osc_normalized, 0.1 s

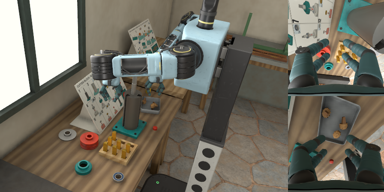R 295 -247 131, 0 0 -100, -81 -59 0, 44, tips 19 -30 131, 19 30 131, -19 30 131, -19 -30 131. L 429 56 215, -5 1 -100, -97 -25 4, 29, tips 19 22 131, 19 -23 131, -19 -23 131, -19 22 131. Base. Camera -81 1073 954, 26 -80 -53, -92 -37 11

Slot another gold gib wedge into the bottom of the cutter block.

[-0.002, 0.002, 0.001, 0.000, 0.000, 0.000, 0.21, 0.000, 0.000, 0.000, 0.000, 0.000, 0.000, 0.000, 0.000, 0.000, 0.000, 0.000, 0.000, -0.061, 0.072, -0.099, -0.026, -0.011, -0.060, 0.49, 0.000, 0.000, 0.000, 0.000, 0.000, 0.000, 0.000, 0.000, 0.000, 0.000, 0.000, 0.000, 0.000, 0.000, 0.000]
